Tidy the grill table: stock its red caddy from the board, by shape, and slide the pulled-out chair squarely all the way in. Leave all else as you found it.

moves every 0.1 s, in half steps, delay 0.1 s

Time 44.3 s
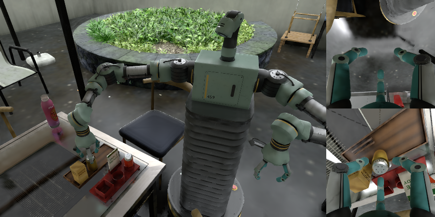C536 R407708438500600500600500494063t500460646i534520647m466520646e428624501 L602677391500600500513500599070t500544647i537479646m463479647e670633391

R502534501
hold
hold
hold
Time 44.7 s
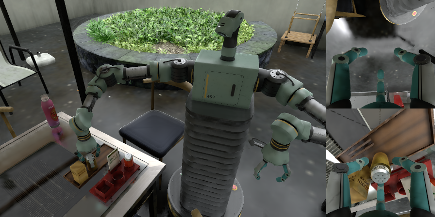C536 R407712438500600500600500494063t500460646i534520647m466520646e428625500 L602677391500600500513500599070t500544647i537479646m463479647e671633391

hold
hold
Rt500504500i495497500m504498500
hold
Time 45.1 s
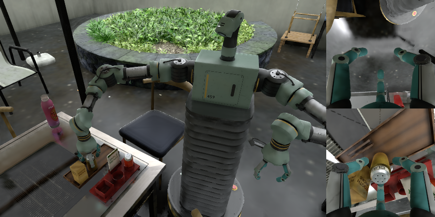C536 R407712438500600500600500494061t500461646i533519647m467519646e428625500 L602677391500600500513500599070t500544647i537479646m463479647e671633391

Rt500504500i495497500m504498500
Rt500504500i495497500m504497500
Rt500504500i495497500m504497500
Rt500504500i495497500m504498500
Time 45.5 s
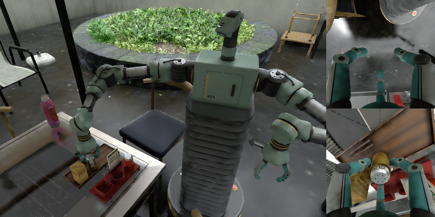C536 R407712438500600500600500494050t500466646i528516647m471517646e428625500 L602677391500600500513500599070t500544647i537479646m463479647e671633391

Rt500504500i495497500m504498500
Rt500504500i499500499m499500500
Rt500501499i496498498m503499499
Rt500507498i488493495m511494496
Rt500513495i481489491m519489492
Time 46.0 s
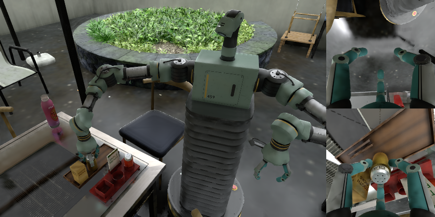C536 R407712438500600500600500494045t500470646i525514647m472516647e428625500 L602677391500600500513500599070t500544647i537479646m463479647e671633391

Rt500516494i479488490m522488490
R502490501m521489491
R502474501
R502450501
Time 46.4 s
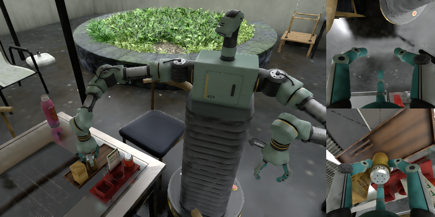C536 R407712438500600500600500494042t500471646i524513646m474515646e428625500 L602677391500600500513500599070t500544647i537479646m463479647e671633391

R502422501
R502396501
R504372501500498500500
R513358496500494500500
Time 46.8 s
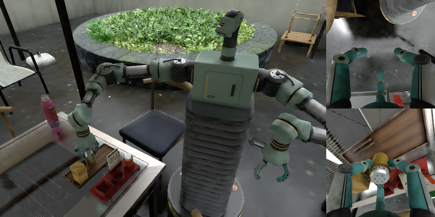C536 R407702438500600500600500494042t500471646i524513646m474515646e428622503 L602677391500600500513500599070t500544647i537479646m463479647e671633391

R540358486500484500500
R567376473500474500500
R597410460500462500500
R616444450500454500500
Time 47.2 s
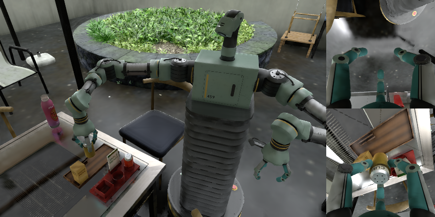C536 R413682436500600499600500502042t500471646i524513646m474515646e428617504 L602677391500600500513500599070t500544647i537479646m463479647e671633391

R627472444502448499500e502486445
R631492443502446499500e503488434
R629518444500448500500
R616546450500454500500
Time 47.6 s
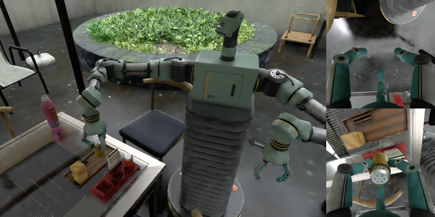C536 R430678427500600500596500527042t500471646i524513646m474515646e428616496 L602677390500600500513500599070t500544647i537479646m463479647e670633391

R588578465500466500500
R554600479
R527604492
R512590498i479490491
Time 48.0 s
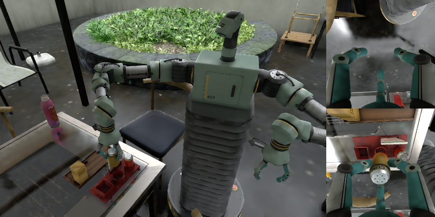C536 R443689421500600500590500544042t500471646i524513646m474515646e429620489 L602677390500600500513500599070t500544647i537479646m463479647e670633391

R504566501
R502542501498498501500
R502524501
hold
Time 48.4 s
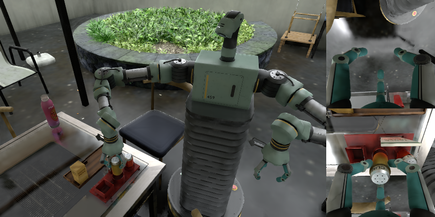C536 R444699421500600500590500544042t500471646i524513646m474515646e429623488 L602677391500600500513500599070t500544647i537479646m463479647e670633391

hold
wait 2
R502498501
R501502502
R501506502
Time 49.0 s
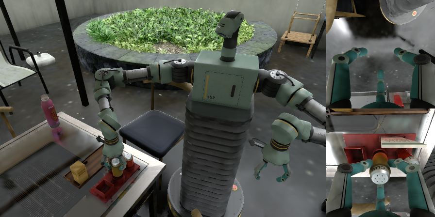C536 R444701421500600500589500545042t500471646i524513646m474515646e429624488 L602677390500600500513500599070t500544647i537479646m463479647e671633391

R501510502
R501512502
R501514502
R500514500
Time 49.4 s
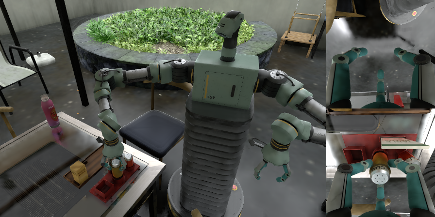C536 R444703421500600500589500545042t500471646i524513646m474515646e429625488 L602677390500600500513500599070t500544647i537479646m463479647e671633391

R500512500m522490491
R502512499
R502512501
R502514501
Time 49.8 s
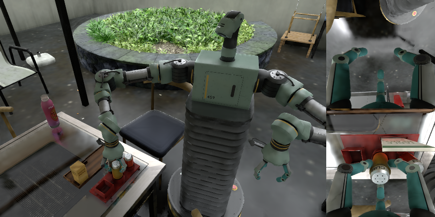C536 R444706421500600500589500545042t500471646i524513646m474515646e429626487 L602677390500600500513500599070t500544647i537479646m463479647e670633391

R501514504
R501512502
R501512502
R502512501
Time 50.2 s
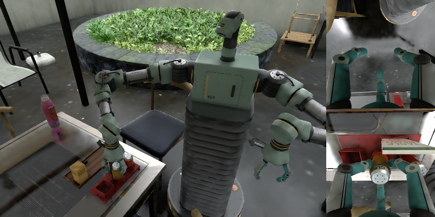C536 R444708421500600500589500545042t500471646i524513646m474515646e429627486 L602677390500600500513500599070t500544647i537479646m463479647e670633391

R502514501
R502514501
R501514502
R501512502
